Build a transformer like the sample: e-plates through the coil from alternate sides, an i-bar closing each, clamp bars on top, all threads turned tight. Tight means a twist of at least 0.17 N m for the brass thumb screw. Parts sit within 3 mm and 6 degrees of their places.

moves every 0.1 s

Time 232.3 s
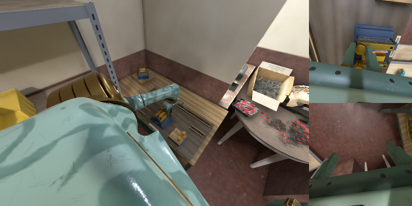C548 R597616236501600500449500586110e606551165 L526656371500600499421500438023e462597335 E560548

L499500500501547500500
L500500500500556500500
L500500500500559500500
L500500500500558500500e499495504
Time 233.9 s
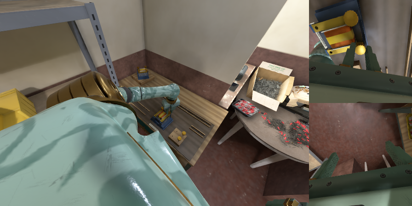C548 R598617236501600500449500586110e606551165 L525656371500600501598500521023e459588344 E560548

L501499497499559500500
L501499497499559500500e500499501
L501499497499558500500
L500499497499559500500
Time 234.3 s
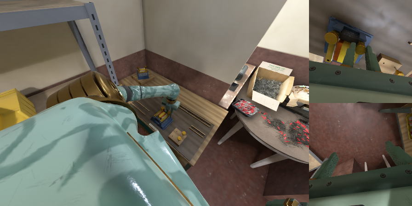C548 R597617236501600500449500586110e606551165 L525656371501600500577500437023e459587345 E560548

L500499497499559500500
L500499497500558500500
L500499498500554500500
L499499498500534500500e501501500
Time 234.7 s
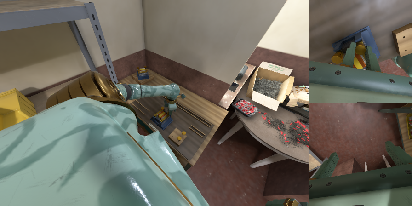C548 R597617236501600500449500586110e606551165 L526656371501600500506500400023e459585346 E560548

hold
hold
L499499499500500501500
hold
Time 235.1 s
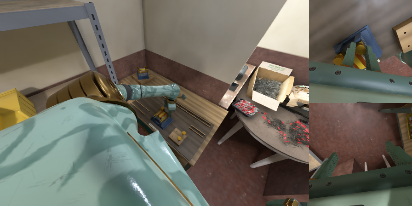C548 R597617236501600500449500586110e606551165 L526656371500600500502500400023e459585346 E560548

hold
L499499499500475500510
L499499499500451500500
L500499499500443500500
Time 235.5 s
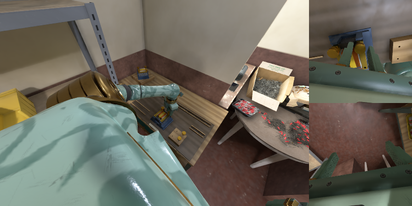C548 R597617236501600500449500586110e606551165 L525656371501600500537500407033e459586346 E560548

L500500499500443500500
L500500500500443500500
L500499500500443500500
L499499500500443500500e501505496
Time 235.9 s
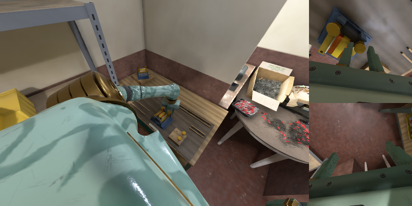C548 R597617236501600500449500586110e606551165 L526656371501600500598499480033e459587345 E560548

L499500500500443500500
L500500499499443500500
L500500500499444500500
L500500500500444501500
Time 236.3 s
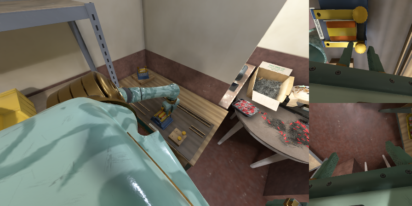C548 R597617236501600500449500586110e606551165 L525656371501600500578500562033e459588343 E560548

L499499500500443501500
L499499500500443500500e501506495
L500500499500443500500
L500500499500443500500
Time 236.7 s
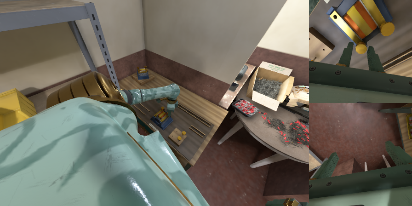C548 R597617236501600500449500586110e606551165 L525656371500600500502500600033e460591342 E560548

L500499500500443500500
L500500500500443500500
L500500500500443500500
L499500500500443500500
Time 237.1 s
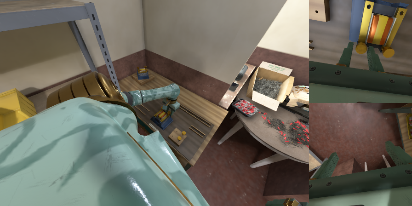C548 R597617236501600500449500586110e606551165 L525656371500600500424500565033e460592340 E560548

L499499499500443500500
L500499499499443500500
L500500500499447500500e504508493
L500500500500467500500
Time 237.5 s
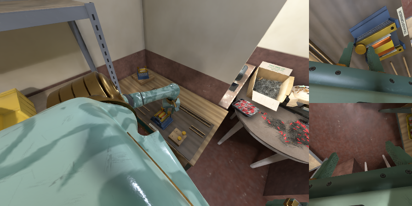C548 R597617236501600500449500586110e606551165 L525656371501600499400501497033e461595338 E560548

L500500499500493500467
L500499500500523500500
L500499501501545500500
L500499500501554500500
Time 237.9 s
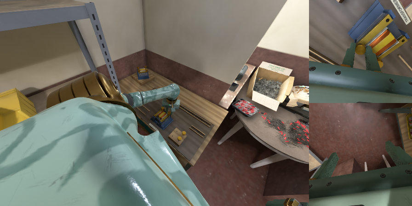C548 R597616236501600500449500586110e606551165 L525656371500600500405500532023e461594339 E560548

L501499500500556500500
L501499500500556500500
L502499500500555500500e500497503
L502499500500556499500
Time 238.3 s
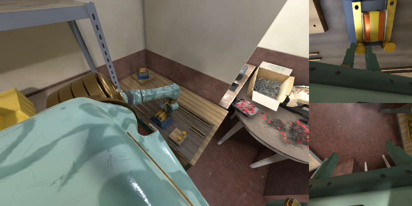C548 R598616236501600500449500586110e606551165 L525656371500600500453500588023e460591341 E560548

L502499500500555499500
L502499499500555499500
L502499499500555499500
L503499498500556500500e501498501
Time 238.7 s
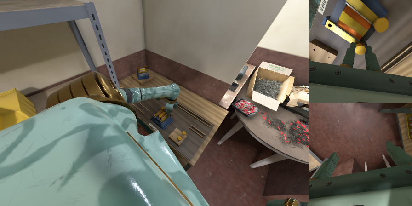C548 R597616236501600500449500586110e606551165 L525656371500600500545500589023e459589343 E560548

L503499498500556500500
L502499498499556499500
L502499497499556499500
L502499497499555500500
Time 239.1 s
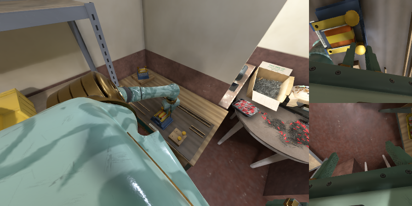C548 R597617236501600500449500586110e606551164 L525656371500600500597500525023e459588344 E560548

L502499497499556500500e500499501
L501499497499556500500
L501499497499553500500
L500499497499539500500
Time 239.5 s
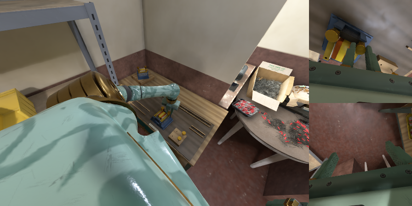C548 R597616236501600500449500586110e606551165 L525656371500600500585500447023e459586345 E560548

L500499497499523500500
L500499497499517500500
L500499497499516500500
L500499497499516500500
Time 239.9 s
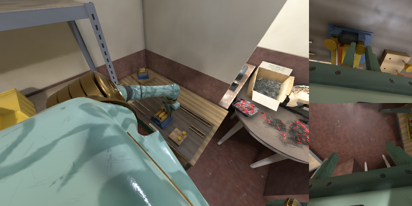C548 R597616236501600500449500586110e606551165 L525656371500600500570500429023e459586345 E560548

L500499497499516500500
L499499497499516500500
L499499497499516500500
L499499498500516500500
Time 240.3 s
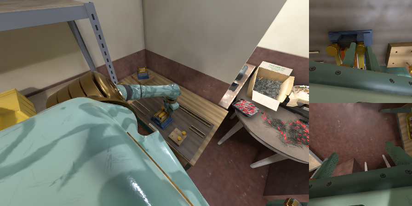C548 R597617236501600500449500586110e606551165 L525656371500600500548500412023e459585346 E560548

L499499498500516500500
L499499498499516500500e500502498
L499499498499516500500
L499499498500516500500
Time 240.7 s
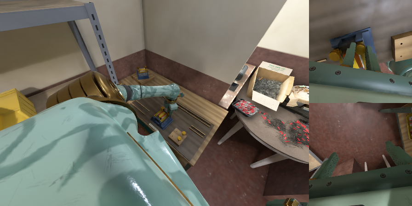C548 R597617236501600500449500586110e606551165 L526656371501600500528500404023e459586345 E560548

L499499498500515500500
L499499498500511500500
L499499498500507500500
L499499498500506500500
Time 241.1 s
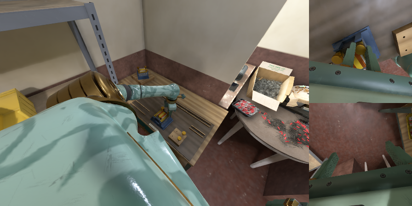C548 R597617236501600500449500586110e606551165 L526656371501600500512500401023e459585346 E560548

L499499498500506501500
L499499499500506501500
L499499499500505500500
hold
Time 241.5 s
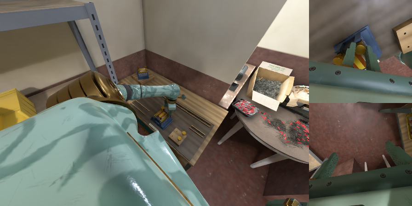C548 R597617236501600500449500586110e606551165 L526656371501600500503500400023e459585346 E560548

hold
L499499499500503500500
L499499499500505500500
L499499499500505500500
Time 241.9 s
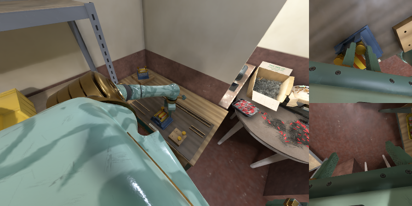C548 R597617236501600500449500586110e606551165 L526656371501600500499500400023e459585346 E560548

L499499499500505500500
L499499499500506500500
L506497496500507500500e504491508
L511496494500508499500e510472521
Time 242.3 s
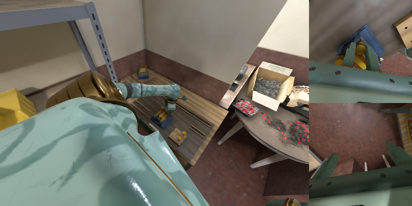C548 R597616236501600500449500586110e606551165 L526656371500600500491500400023e460583347 E560548

L504497496499506499500e509457527
L499498498e503465519
L498498499499500500500e500485508
hold
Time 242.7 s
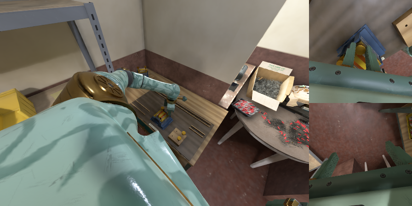C548 R597617236501600500449500586110e606551165 L525656371500600501486501401023e461571355 E560548

hold
L499498499499482499510
L499498499499464499500
L500499500499458500500
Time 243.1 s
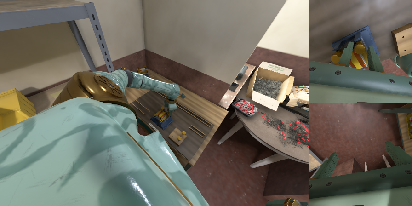C548 R597616236501600500449500586110e606551165 L525656371501600500521500402033e461570356 E560548

L500500500499457500500
L500500500500457500500
L499500500500461500500
L500499500500476500500
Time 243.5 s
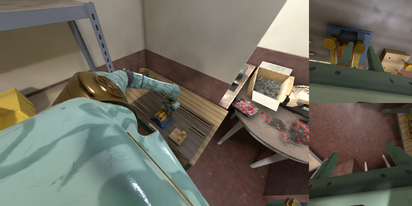C548 R597616236501600500449500586110e606551165 L525656371501600500573499431033e462571355 E560548

L500499500500493500467
L500500500500506500500
L500500499500513500500
L501500499500517500500
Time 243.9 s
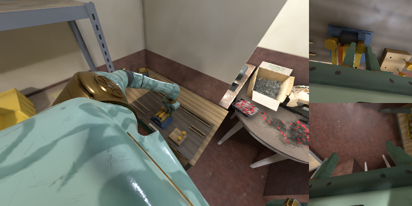C548 R597616236501600500449500586110e606551165 L525656371501600500568500427023e462571355 E560548

L501500499500516500500
L500499500500498500500
hold
hold
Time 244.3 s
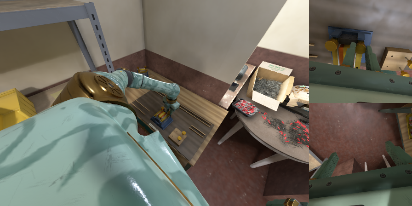C548 R597616236501600500449500586110e606551165 L525656371500600500565500424023e462571355 E560548

L500500499500500500500
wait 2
L500500499500507500500
L500500499500515500500
L500500499500514500500
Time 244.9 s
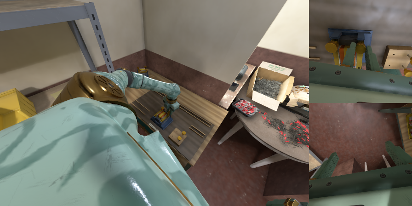C548 R597616236501600500449500586110e606551165 L525656371500600500557500418023e462571355 E560548

hold
hold
L500500499500501500514
hold
